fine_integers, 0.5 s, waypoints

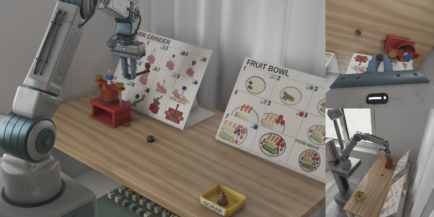R 600 218 204, 6 2 -100, -30 95 0, 20. Camera -545 -1069 858, 65 64 -41, 70 -71 1
59981,21827,20397,-4624,30397,212,1953

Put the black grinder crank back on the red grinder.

59711,31073,24350,-6558,29683,388,1174
